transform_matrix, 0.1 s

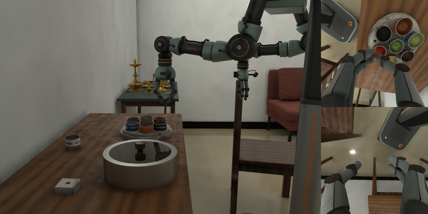R 237 -238 108, 0 0 -100, -49 87 0, 61, tips 0 -40 145, 12 39 146, -12 39 147. L 462 233 148, 0 0 -100, 81 59 0, 3, tips 0 10 145, 12 -10 147, -12 -10 146. Base. Camera -79 1299 373, 46 -86 -21, -88 -47 -1
right matrix: -0.873 -0.488 0.000 0.237 -0.488 0.873 -0.003 -0.238 0.001 -0.002 -1.000 0.108; gripper: 0.061; thumb: 0.000 -0.040 0.145; index: 0.012 0.039 0.146; middle: -0.012 0.039 0.147
left matrix: -0.589 0.808 -0.002 0.462 0.808 0.589 -0.002 0.233 0.000 -0.003 -1.000 0.148; gripper: 0.003; thumb: 0.000 0.010 0.145; index: 0.012 -0.010 0.147; middle: -0.012 -0.010 0.146
base: 0.000 0.000 0.000

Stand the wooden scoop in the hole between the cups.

right matrix: -0.873 -0.488 -0.003 0.239 -0.488 0.873 -0.005 -0.236 0.005 -0.003 -1.000 0.108; gripper: 0.062; thumb: 0.000 -0.041 0.145
left matrix: -0.589 0.808 -0.005 0.464 0.808 0.589 -0.006 0.235 -0.002 -0.007 -1.000 0.146; gripper: 0.000; thumb: 0.000 0.005 0.143; index: 0.012 -0.005 0.145; middle: -0.012 -0.005 0.144
base: 0.001 0.001 0.001
